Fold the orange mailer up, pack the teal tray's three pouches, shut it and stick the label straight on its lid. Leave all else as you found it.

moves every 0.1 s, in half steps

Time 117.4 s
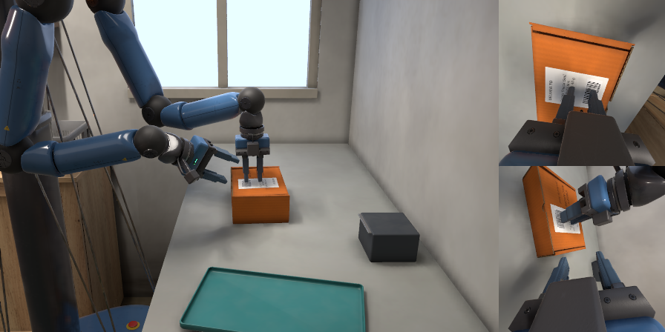C519 R488597526577546545550413503053e364578500 L503617558502600500400502494028e431574591

R500472444 L500522500
R505492481 L504522500
L502516499500500496500
L502516499501500491500
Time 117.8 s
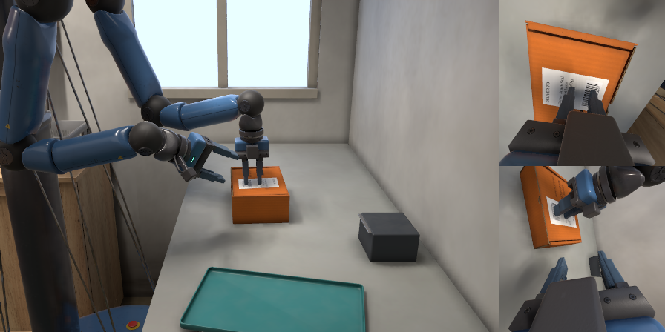C519 R488594522577546545550413503061e365578505 L503619558504600500400504494028e430574592

L503516501500500494500
L502508504499500498532
R504502498500500500500 L502472525497500499500
L503432553494502496500
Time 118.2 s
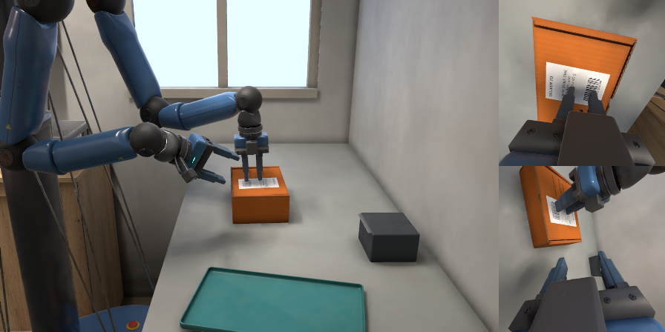C519 R489595521577546545550413503061e365578505 L504615562506600499400506494030e429575593

L501424586490502487500
L499442616488502481500
L497452627487504479500
L499454626486504478500
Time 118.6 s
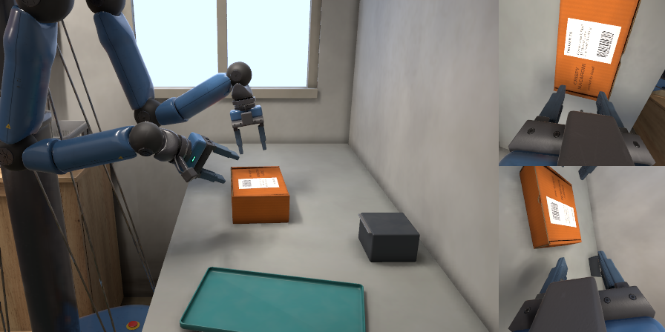C519 R488594521577546545550413503061e365578505 L503601587520597489402520495060e422579603

L502456625486502478500
L503458616489502479500
L502474571495502487500
L499492524
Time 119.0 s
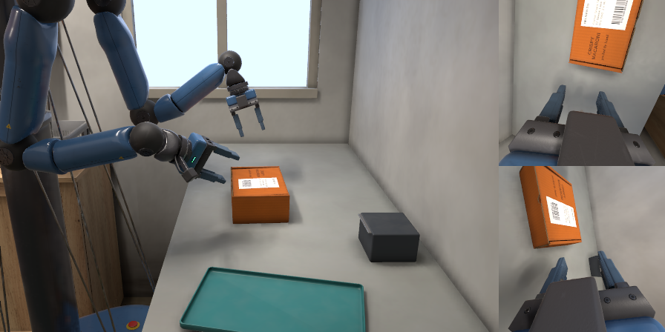C519 R489594521577546545550413503061e365578505 L503594606532593482405531495060e416580611

hold
hold
L501500497
hold
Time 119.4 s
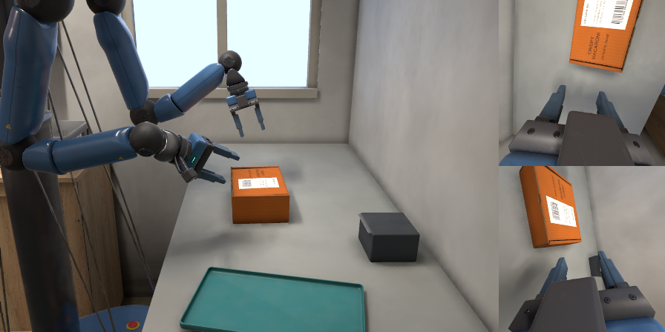C519 R489594521577546545550413503061e365578505 L504594606532593482405531495060e416580611

hold
hold
R500500500
hold
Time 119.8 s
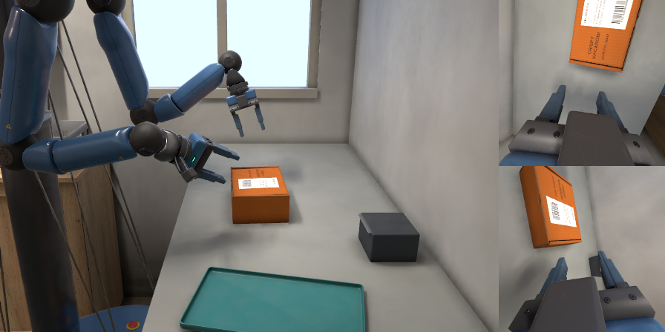C519 R489594521577546545550413503061e365578505 L503594606532593482405531495060e416580611

hold
hold
hold
hold
